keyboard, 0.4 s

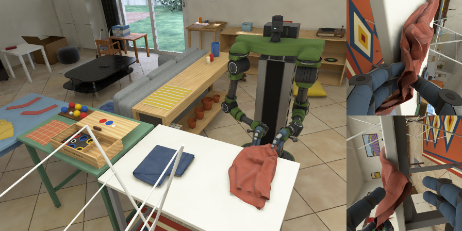R 438 1097 1368, -47 13 -88, 6 99 11, 52, tips 0 -35 146, 12 34 147, -12 34 147. L 509 1038 1244, -74 37 -56, -29 -93 -23, 0, tips 0 8 145, 12 -7 147, -12 -6 147. Base. Camera 1852, -5 52 85, 100 9 0

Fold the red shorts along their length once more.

R> a3 f2 s18 k7 j4
